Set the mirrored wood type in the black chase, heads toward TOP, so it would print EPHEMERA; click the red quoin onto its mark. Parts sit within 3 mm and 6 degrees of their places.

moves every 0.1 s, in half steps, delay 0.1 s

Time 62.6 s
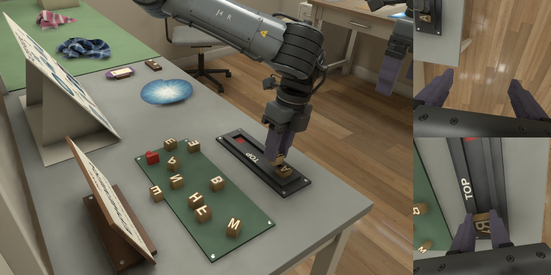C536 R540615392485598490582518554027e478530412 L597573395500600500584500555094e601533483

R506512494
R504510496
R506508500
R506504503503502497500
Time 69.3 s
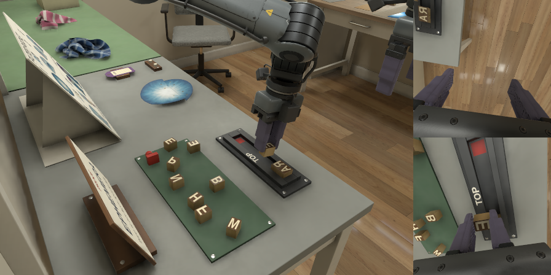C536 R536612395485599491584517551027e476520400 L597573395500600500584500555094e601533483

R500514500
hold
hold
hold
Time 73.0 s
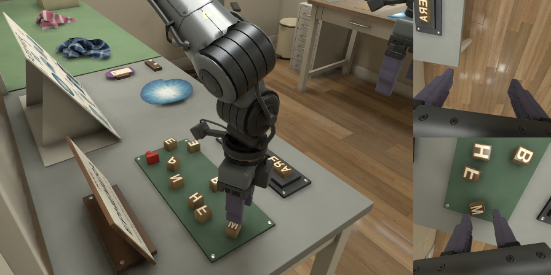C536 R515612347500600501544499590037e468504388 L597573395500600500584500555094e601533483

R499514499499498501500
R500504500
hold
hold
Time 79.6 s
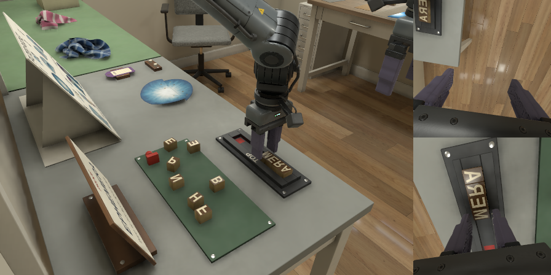C536 R535617399501600500417501445037e474503386 L597573395500600500584500555094e601533483

R407474520499506501500
R381492529501506501500
R376500529501506501500
R387504526500506500500
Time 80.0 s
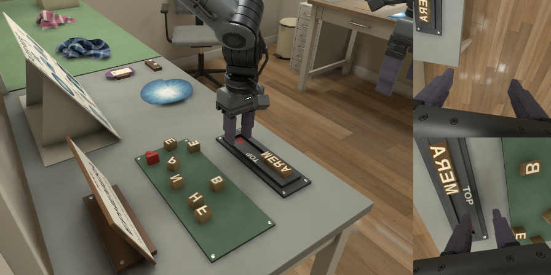C536 R516610403500600500415500448037e457495388 L597573395500600500584500555094e601534483

R407510523499504499500
R434516516500502500500
R465520507500502500500
R490518501
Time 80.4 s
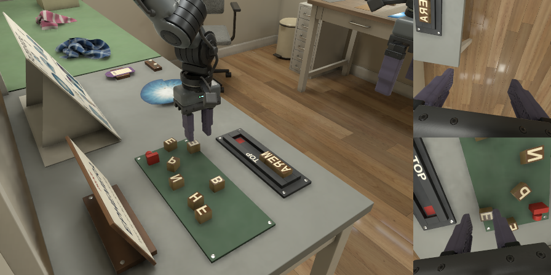C536 R495612408500600500413500450037e443488395 L596573395500600500584500555094e601534483

R499510501
R500502500
hold
hold
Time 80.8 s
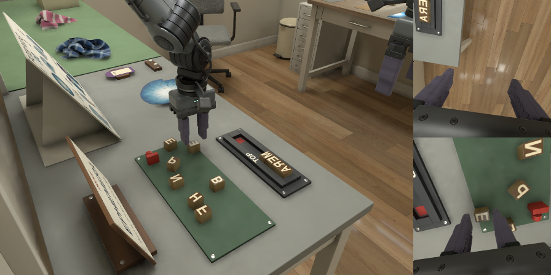C536 R493615408500600500413500451037e443488395 L597573395500600500584500555094e601533483

R503514500
R503528500
R501532501
R500526503501500501463e517516494
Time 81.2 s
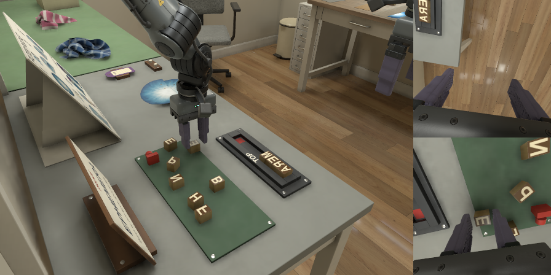C536 R494619408500600500413500451037e444490395 L597573395500600500584500555094e601534483

R499514501
hold
hold
R500500500
hold
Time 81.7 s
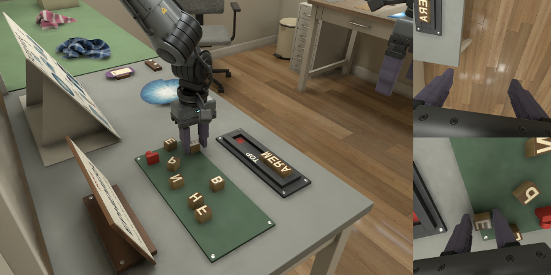C536 R493621409500600500413500451037e446493394 L597573395500600500584500555094e601534483

hold
hold
hold
hold
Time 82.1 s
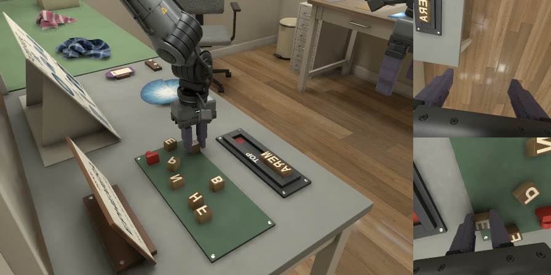C536 R494622409500600500413500451027e446493394 L597573395500600500584500555094e601534483

hold
R500490500
R500478500499502499500
R503462497499512499500
R510452499501528499500
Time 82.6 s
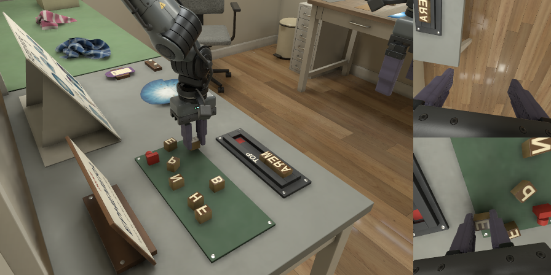C536 R494618409500600500412500453027e445491395 L597573395500600500584500555094e601534483

R523456497503552497500
R537468497501572496500
R544482499501584496500
R545492497500588494500
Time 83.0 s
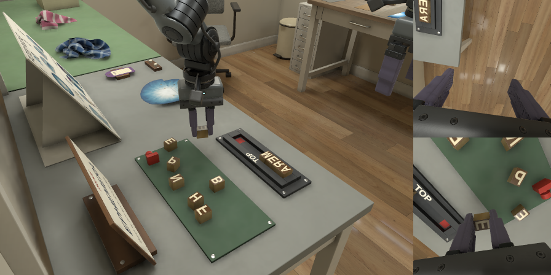C536 R500609408503600500400503495027e442487395 L597573395500600500584500555094e601534483

R542498494499590496500e516518496
R538500496499590496500e518520496
R538500493496590496500e516522499
R535500496496590496500e518526501
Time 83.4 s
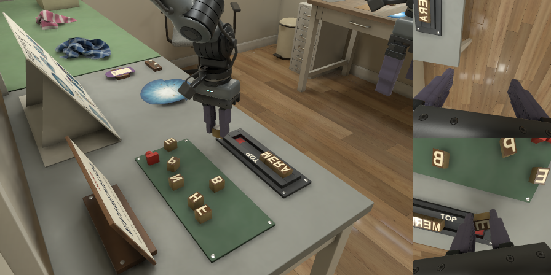C536 R509609407505600496420507560027e445491394 L597573395500600500584500555094e601534483

R535500496497590497500
R535500496497590497500
R537500494496590499500
R535500496494590500500
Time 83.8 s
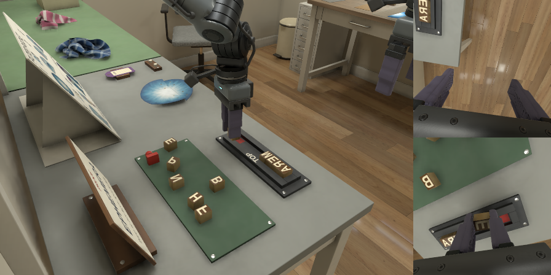C536 R517609406503599490476510597027e450498395 L597573395500600500584500555094e601533483

R535500496494590500500
R537500494496590501500e554550506
R538504496496588504500e564554507
R541508496494584503500e566552513
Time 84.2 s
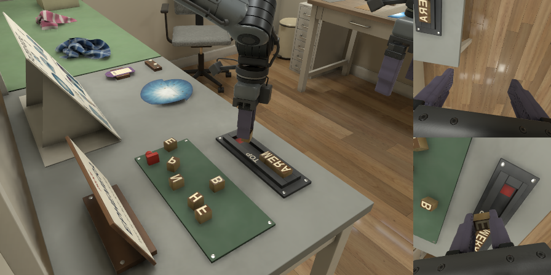C536 R525609405494599487542514590027e459508396 L597573395500600500584500555094e601534483

R534518500497572503500e557544514
R523526500497556503500
R511524500499536501500
R503520500499518501500
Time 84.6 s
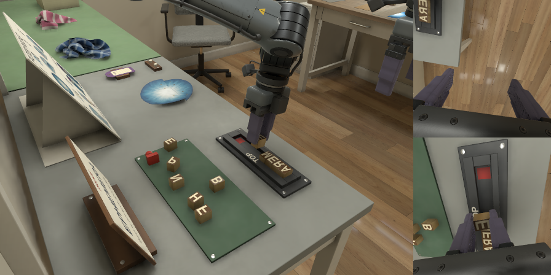C536 R531613404486598490579517558027e471518399 L597573395500600500584500555094e601534483

hold
hold
R500500500
hold
R501502499
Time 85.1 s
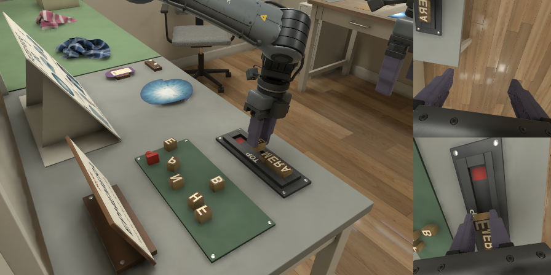C536 R531615404485598490582518554027e473520400 L597573395500600500584500555094e601534483

R504506496501502499500
R507512496
R506514497
R501512499
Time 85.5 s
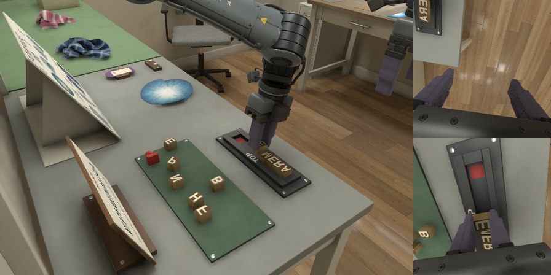C536 R532617403485599491582517554027e473520400 L597573395500600500584500555094e601534483

R503506500
R507502501500500497500
R506506500506500489500
R501510499514500480500
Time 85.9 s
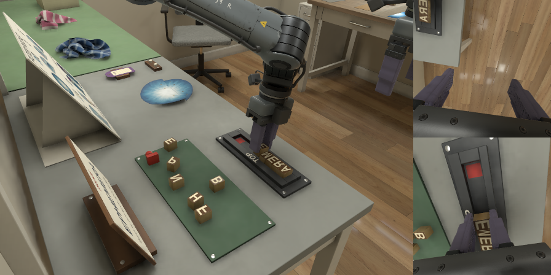C536 R533619403487599491583516554027e474520401 L597573395500600500584500555094e601534483

R500512497514500480500
R500510497510500484500
R500506497504500490500
hold
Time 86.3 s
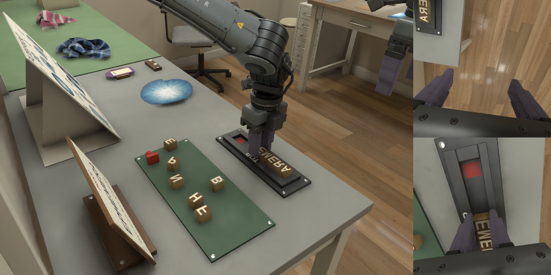C536 R533621403500600500584500555027e466517400 L597573395500600500584500555094e601534483

hold
R499500501500500500510
hold
hold
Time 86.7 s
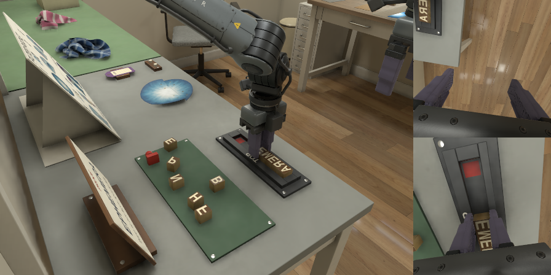C536 R533621403501600500584499555027e465516401 L597573395500600500584500555094e601534483

hold
hold
hold
R500498500
R500488500
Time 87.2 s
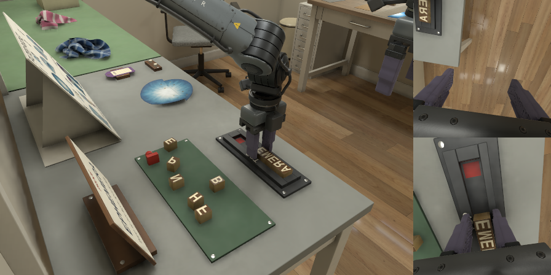C536 R533621403501600500584499555037e465516401 L597573395500600500584500555094e601534483

R499476496
R487460487500498500500
R473450473500496503500
R449464449500494503500
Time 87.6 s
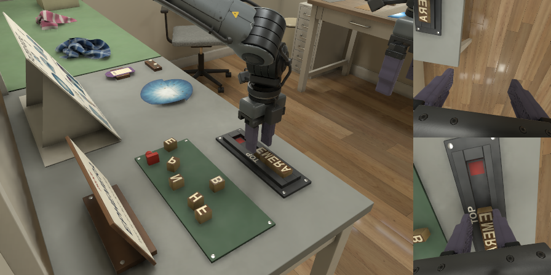C536 R531614401501600500583499556037e462514399 L597573395500600500584500555094e601534483

R426484427500490500500
R411494417500488500500e449442489
R412498415500486500500e458446489
R415500415500486500500
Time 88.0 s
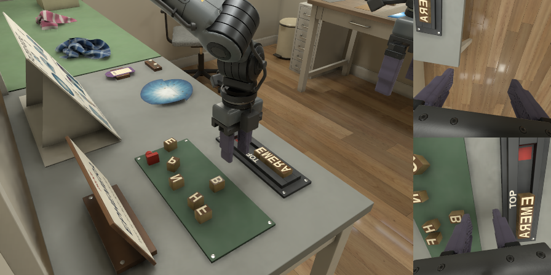C536 R514610385500600500579500562037e453503397 L597573395500600500584500555094e601533483

R415502418500488500500
R428506428500492500500
R445512445500494500500
R469518469
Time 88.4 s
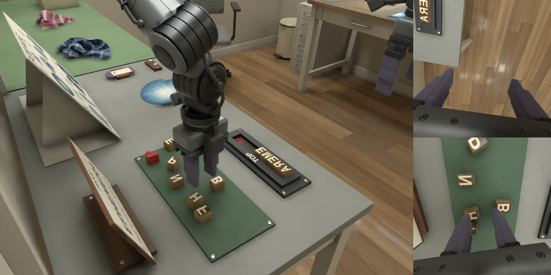C536 R497611368500600500573500568037e447495396 L597573395500600500584500555094e601534483

R484522487
hold
R500504500
hold
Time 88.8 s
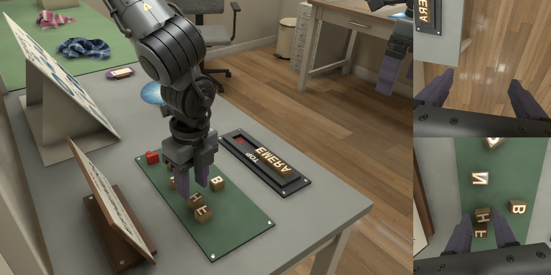C536 R494615365500600501573500569037e447496396 L597573395500600500584500555094e601534483

hold
R501514501
R503528500497498500500
R503530503
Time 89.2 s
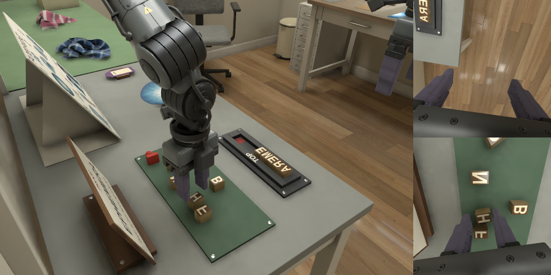C536 R494617365500600500573500569037e448497396 L597573395500600500584500555094e601534483

R500526500500500500463
R499516499
hold
hold
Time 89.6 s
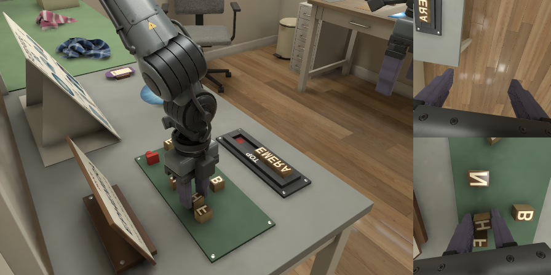C536 R495622365500600500572500569028e450501396 L597573395500600500584500555094e601534483

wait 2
R500498500
R500490500
R501478501
R503460503
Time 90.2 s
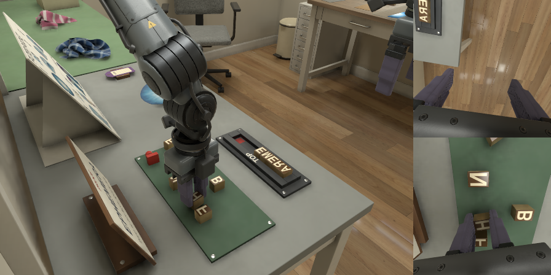C536 R495621365500600500572500569027e449500396 L597573395500600500584500555094e601534483

R511446511499502501500
R531452537497504503500
R552468566496508504500
R567486583496510507500e520520497
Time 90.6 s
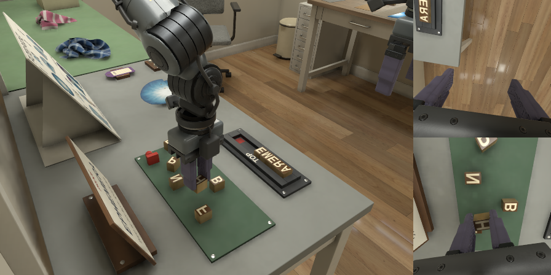C536 R498611369499600498573502568027e446495396 L596573395500600500584500555094e601534483

R571496588494510508500
R571500588493512510500
R569502589494512508500
R569502586494510508500
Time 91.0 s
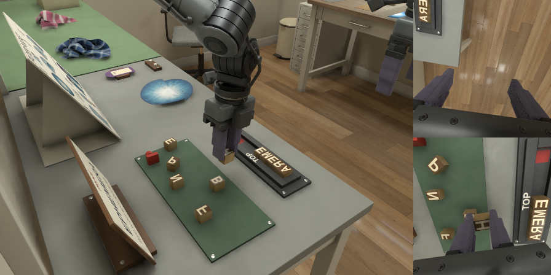C536 R513609388492600494578510561027e452503396 L597573395500600500584500555094e601534483

R564504580494510508500
R552516564497508506500
R535528544499504504500
R517530523
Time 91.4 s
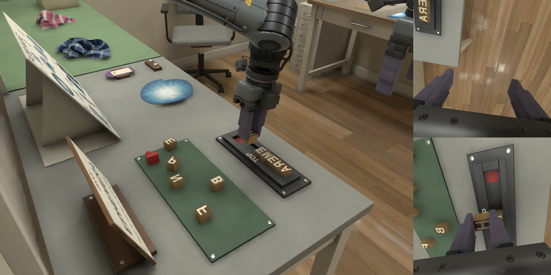C536 R527610405487599491582516555027e467516399 L597573395500600500584500555094e601534483

R506524508499502501500
R500512500
hold
hold
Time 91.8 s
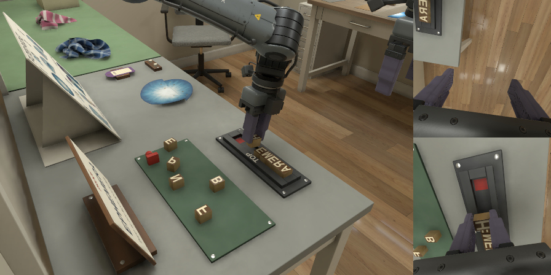C536 R529615408485598490582518554027e471520402 L597573395500600500584500555094e601534483

hold
R501508499e503496494
R504514496501500499500
R504512496
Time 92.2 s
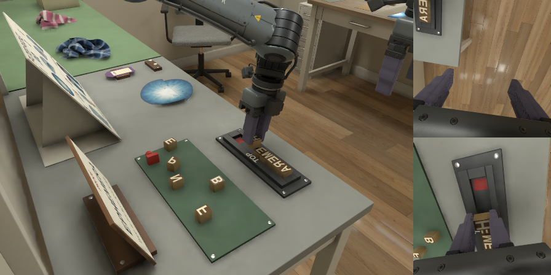C536 R529616408485598490582518554027e471519401 L597573395500600500584500555094e601534483

R501510499
R504508501
R507504501501500499500
R503506500507500490500
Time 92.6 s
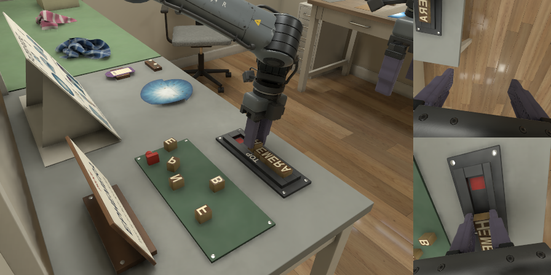C536 R530618408486599491582517554027e472520401 L597573395500600500584500555094e601533483

R501510499513500482500
R500512497513500479500
R500510497508500483500
hold
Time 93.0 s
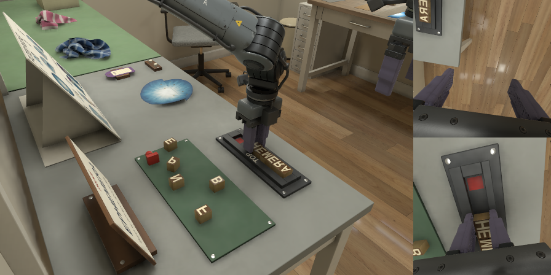C536 R530621407498600499584502555027e465516401 L597573395500600500584500555094e601533483

R500500500503500497500
R501500499501500499500
hold
hold
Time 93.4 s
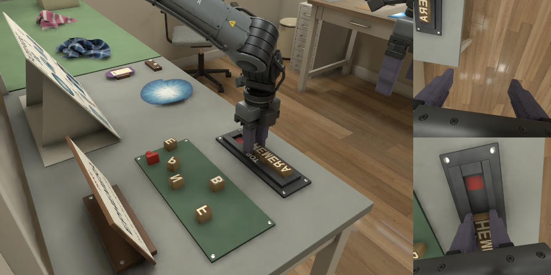C536 R530621407501600500584499555027e463515401 L597573395500600500584500555094e601533483

R500500500500500500510
hold
hold
hold
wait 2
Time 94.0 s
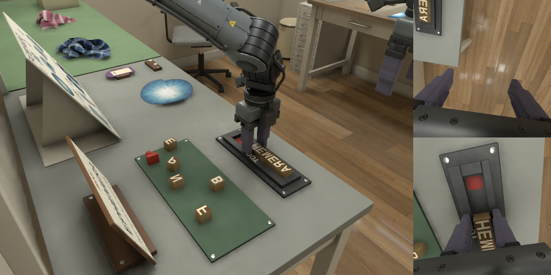C536 R530621407501600500584499555037e463515401 L597573395500600500584500555094e601533483

R500498500
R500488500
R497476500500498500500
R484460496500494500500
R465450490500488500500
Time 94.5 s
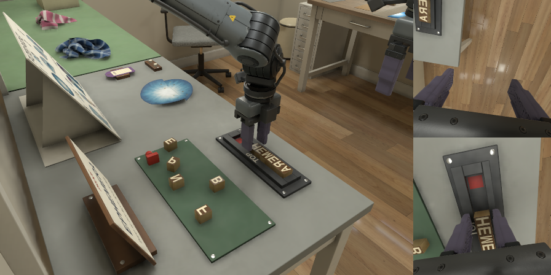C536 R530617407501600500583499556037e462514400 L597573395500600500584500555094e601533483

R431464482499480501500
R401484475499472501500
R387496472501464501500
R384500469500460500500
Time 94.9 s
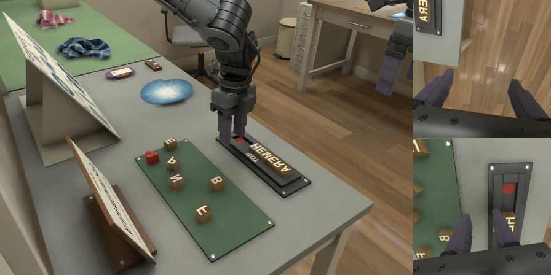C536 R513611402500600500572500570037e450503399 L597573395500600500584500555094e601533483

R387500469500462500500
R390500472500466500500
R405506476500472500500
R426514480500480500500
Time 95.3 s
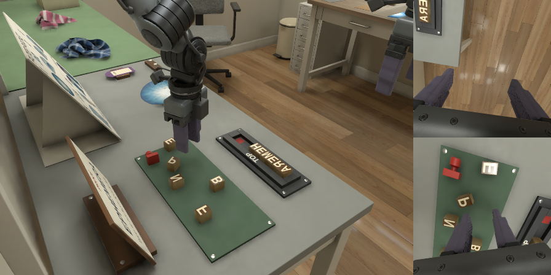C536 R488611396500600500550500587037e436488401 L597573395500600500584500555094e601533483

R458520489500490500500
R482520496500496500500
R497514500500498500500
hold
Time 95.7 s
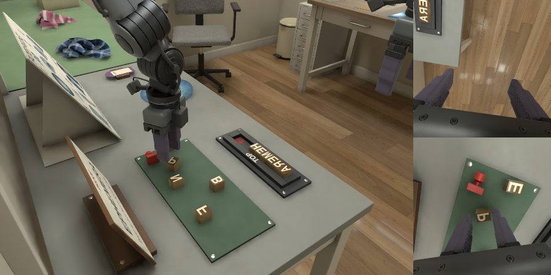C536 R480615394500600500543500590037e434485402 L597573395500600500584500555094e601533483

hold
hold
R503514500
R504528501
R503530503e513520496
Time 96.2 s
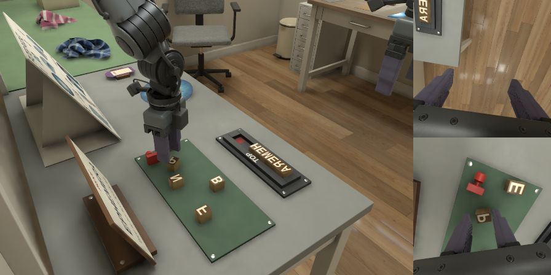C536 R480616393500600500543500590037e434486402 L597573395500600500584500555094e601533483

R500526500499500499463
R500514497
hold
R500500500
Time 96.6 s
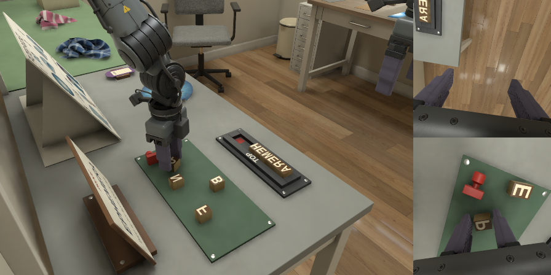C536 R480621394500600500543500590037e436490402 L597573395500600500584500555094e601534483

hold
hold
hold
R500488500
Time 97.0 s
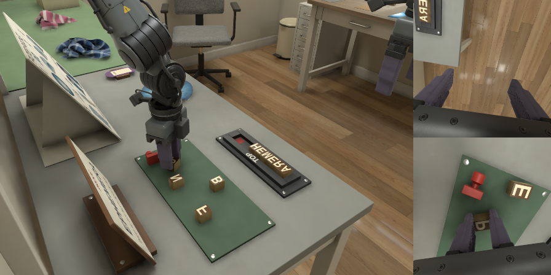C536 R480621394500600500543500590027e436490402 L597573395500600500584500555094e601534483

R503474500
R510454501500504500500
R525440508499510501500
R559454523496520504500
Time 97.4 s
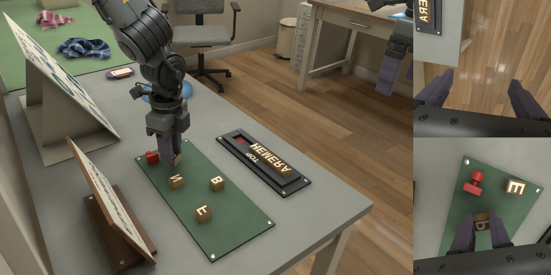C536 R481616394500600499544500590027e435486402 L597573395500600500584500555094e601534483

R592476538492528506500
R612492546490536507500
R612498546492540509500
R612500544492540509500e595598490
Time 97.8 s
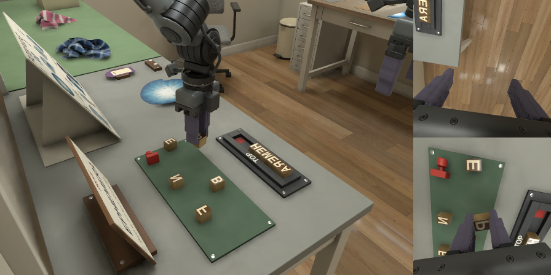C536 R499609401496600494561507579027e440494400 L597573395500600500584500555094e601534483

R605502542492536509500
R589514535493530507500
R567526530496522507500
R535530515499512504500
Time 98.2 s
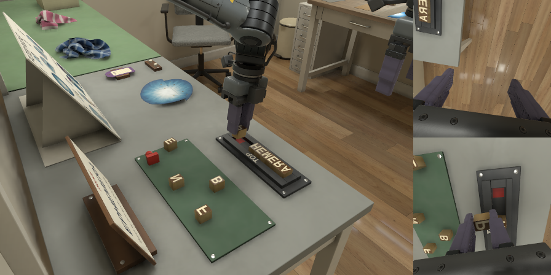C536 R522610410488599490579515559027e461514400 L597573395500600500584500555094e601534483

R511526506
R497514500500502500500
hold
R500500500500500500500
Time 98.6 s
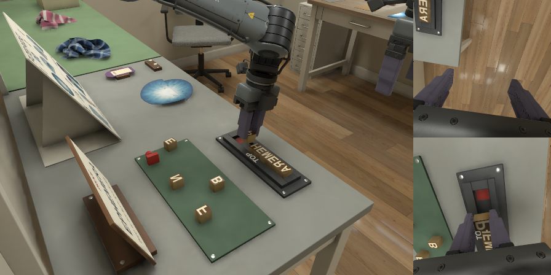C536 R526615412485598490582517554027e468519402 L597573395500600500584500555094e601534483

hold
R500502500
R503508497
R504512496
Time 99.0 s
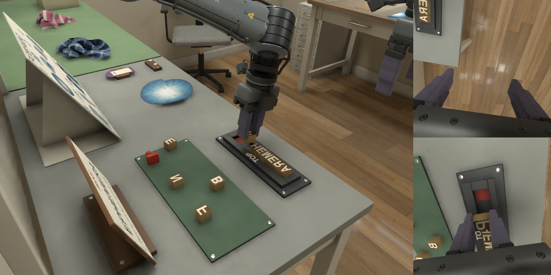C536 R526615412485598490582518554027e468519402 L597573395500600500584500555094e601534483

R503512497
R501512499
R506508500
R507504501501500499500
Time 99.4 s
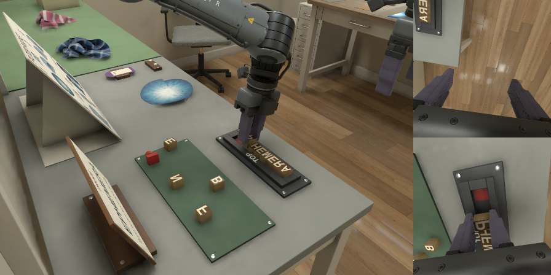C536 R527618412485598490582518554027e469520403 L597573395500600500584500555094e601534483

R504506499507500490500
R501510499514500480500
R499510499513500479500
R500510497508500483500
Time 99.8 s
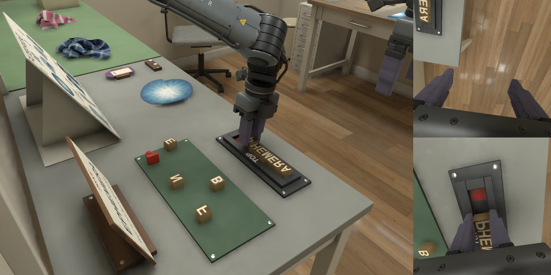C536 R527620411492600496583509555027e465518402 L597573395500600500584500555094e601534483

hold
hold
hold
hold
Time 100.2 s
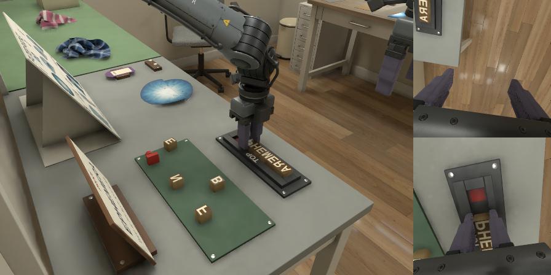C536 R527621411500600500584500555027e460515402 L597573395500600500584500555094e601534483

R500500500500500500510
R500500500500500500509
hold
hold
hold
